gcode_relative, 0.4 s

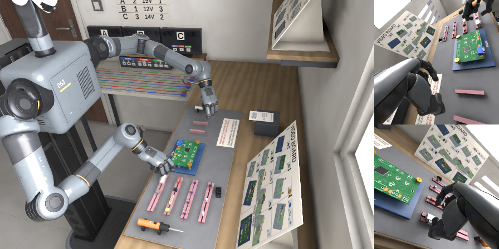R 422 -32 859, 10 0 -99, 98 -17 10, 16, tips 17 24 107, 26 68 109, 6 44 74, -13 40 67. L 537 311 913, 0 0 -100, -55 83 0, 16, tips 17 -23 108, 26 -69 109, 6 -44 75, -13 -40 66. Base. Camera 752 -691 1653, -24 75 -61, 96 26 -6

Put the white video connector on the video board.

T1 G91 G1 X-0.3 Y-11.5 Z-17.5 A0.1 B-0.1 C0.2 S16.0
T2 G91 G1 X-0.1 Y0.5 Z0.2 A0.0 B0.0 C0.0 S16.0
